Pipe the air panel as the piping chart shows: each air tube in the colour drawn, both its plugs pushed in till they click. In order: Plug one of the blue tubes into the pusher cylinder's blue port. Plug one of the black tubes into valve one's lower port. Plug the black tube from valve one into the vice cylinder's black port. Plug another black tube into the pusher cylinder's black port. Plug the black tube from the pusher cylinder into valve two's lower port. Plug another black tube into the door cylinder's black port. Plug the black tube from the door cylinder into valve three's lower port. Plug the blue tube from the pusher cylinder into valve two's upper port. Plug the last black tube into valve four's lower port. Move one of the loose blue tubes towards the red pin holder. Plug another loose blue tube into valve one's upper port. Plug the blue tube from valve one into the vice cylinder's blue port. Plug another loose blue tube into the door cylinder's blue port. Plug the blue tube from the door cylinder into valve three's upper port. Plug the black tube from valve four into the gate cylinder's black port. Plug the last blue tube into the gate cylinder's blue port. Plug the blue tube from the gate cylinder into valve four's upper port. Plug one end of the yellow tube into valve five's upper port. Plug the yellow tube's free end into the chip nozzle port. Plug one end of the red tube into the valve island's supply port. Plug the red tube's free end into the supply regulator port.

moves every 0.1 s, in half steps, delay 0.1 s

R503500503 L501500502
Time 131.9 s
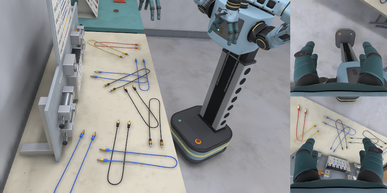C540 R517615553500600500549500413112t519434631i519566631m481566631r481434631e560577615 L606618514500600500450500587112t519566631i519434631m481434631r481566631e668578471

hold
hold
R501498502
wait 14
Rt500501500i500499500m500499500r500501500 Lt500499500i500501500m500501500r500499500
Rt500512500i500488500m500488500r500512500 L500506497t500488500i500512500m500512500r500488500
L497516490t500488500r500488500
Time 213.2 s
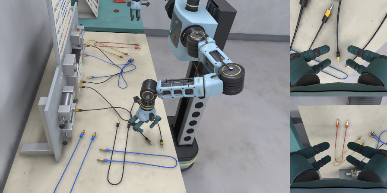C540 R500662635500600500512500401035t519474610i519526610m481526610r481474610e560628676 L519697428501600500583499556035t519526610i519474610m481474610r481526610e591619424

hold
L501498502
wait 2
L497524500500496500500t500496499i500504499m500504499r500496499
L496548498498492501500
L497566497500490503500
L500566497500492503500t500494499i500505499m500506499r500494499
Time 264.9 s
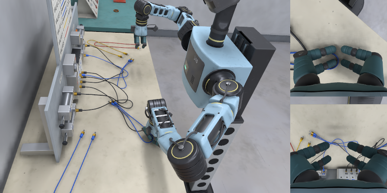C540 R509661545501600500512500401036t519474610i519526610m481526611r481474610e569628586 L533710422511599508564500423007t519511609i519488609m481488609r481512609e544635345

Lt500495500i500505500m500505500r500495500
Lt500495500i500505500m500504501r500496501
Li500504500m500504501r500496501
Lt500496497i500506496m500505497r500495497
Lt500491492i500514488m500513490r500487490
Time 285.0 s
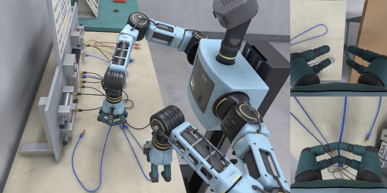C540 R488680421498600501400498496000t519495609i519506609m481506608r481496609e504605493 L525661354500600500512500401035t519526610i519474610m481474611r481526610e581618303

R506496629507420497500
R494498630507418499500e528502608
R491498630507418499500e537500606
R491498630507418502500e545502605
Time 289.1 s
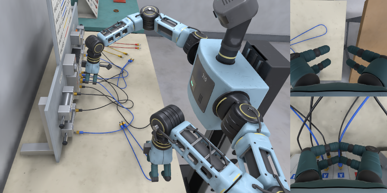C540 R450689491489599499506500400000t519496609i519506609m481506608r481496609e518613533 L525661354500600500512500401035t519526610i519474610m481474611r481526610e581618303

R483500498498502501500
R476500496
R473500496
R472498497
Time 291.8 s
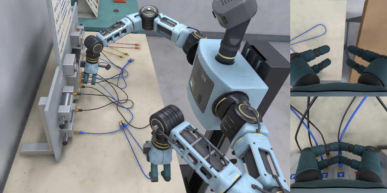C540 R449689491489599499505499400000t519496609i519506609m481506608r481496609e518613532 L525662354500600500512500401035t519526610i519474610m481474611r481526610e581618303

hold
hold
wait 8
R500500500t500513487i500481480m500482481r500518480
R497498500503500500500t500502495i500493491m500494492r500506492
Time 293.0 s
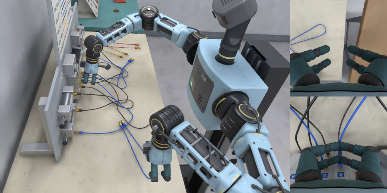C540 R449689491489599499505499400000t519496609i519506609m481506608r481496609e518613532 L525662354500600500512500401035t519526610i519474610m481474611r481526610e581618303

R500488500t500487500i500511500m500511500r500487500
R510476500t500483501i500520502m500520502r500478502
R530460499499500498500t500484502i500521503m500521503r500477502
R556450496499500496500t500488501i500513502m500514502r500486501
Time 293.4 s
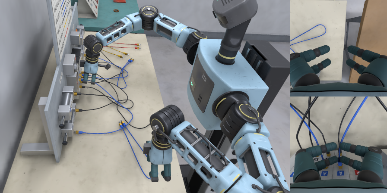C540 R450687491489599500505501400019t519482610i519518609m481518609r481483610e518612533 L525662354500600500512500401035t519526610i519474610m481474611r481526610e581618303

R595450491500500490500t500494500m500505500r500495500
R624458482502502486500i500501500e547484542
R634470459500502484500e537482530
R626480430500502484500e511486507
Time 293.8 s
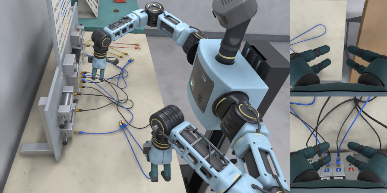C540 R463679489492600500505500400035t519474610i519526610m481526610r481474610e524610539 L525661354500600500512500401035t519526610i519474610m481474611r481526610e581618303

R595490395500504487500e473482470
R565496366500504490500e442478437
R540500352501506494500e425476409
R529502344499506496500e421480392
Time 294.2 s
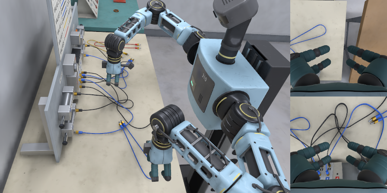C540 R481677471499600501502501400035t519474610i519526610m481526610r481474610e519606532 L525661354500600500512500401035t519526610i519474610m481474611r481526610e580618303

R526504343499506498500e426486382
R521504344497506500500e436492375
R500504349497506500500e445498367
R469504359497506500500
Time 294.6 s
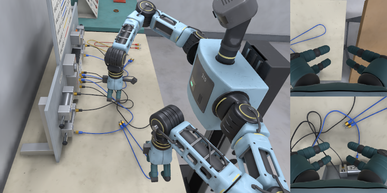C540 R485678444500600502498502400035t519474610i519526610m481526610r481474610e508603511 L525662354500600500512500401035t519526610i519474610m481474611r481526610e581618303

R422502390
R387508426
R373532460
R381560480
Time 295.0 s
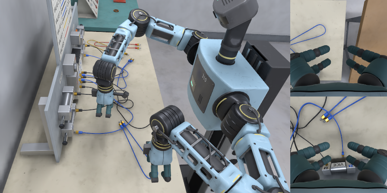C540 R471679426502600502496502400035t519474610i519526610m481526610r481474610e503609491 L525662353500600500512500401035t519526610i519474610m481474611r481526610e581618303

R420584493e495560443
R460594498e497554461
R488580502e499542483
R498560501498500504500e500530490
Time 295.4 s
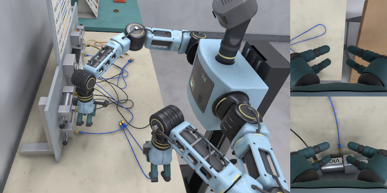C540 R458692424502600501496501400035t519474610i519526610m481526610r481474610e502619483 L525662354500600500512500401035t519526610i519474610m481474611r481526610e581618303

R500532503
hold
hold
hold
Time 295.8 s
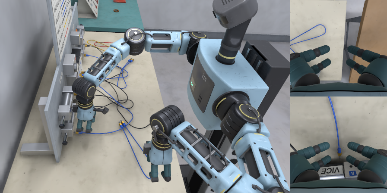C540 R458698424500600501496501400035t519474610i519526610m481526610r481474610e502621483 L525662354500600500512500401035t519526610i519474610m481474611r481526610e581618303

hold
R500524503498494501500t500504499i500496499m500496499r500504499
R498548501498490501500
R500564503498488501500t500504499m500496499
R501562502498490501500t500505500i500494500m500495500r500505500
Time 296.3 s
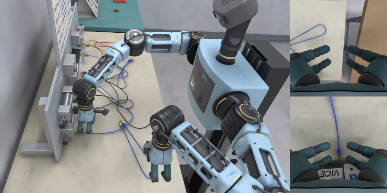C540 R457703424500600500500500400029t519478609i519523610m481523609r481477609e502625481 L525662354500600500512500401035t519526610i519474610m481474611r481526610e581618303

R503548503t500505500i500495500m500495500r500505500
R503532503t500505500i500495500m500495500r500505500
R501516502t500505500i500495500m500495500r500505500
R501506502t500505500i500495500m500495500r500505500
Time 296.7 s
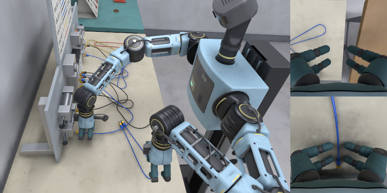C540 R457711424500600499503499400018t519484609i519517609m481517609r481482609e502629480 L525662354500600500512500401035t519526610i519474610m481474611r481526610e581618303

Rt500505500i500495500m500495500r500505500
Rt500504500i500495500m500495500r500505500
Rt500504501i500496501m500495501r500504501
Rt500504501i500496501m500496501r500504501
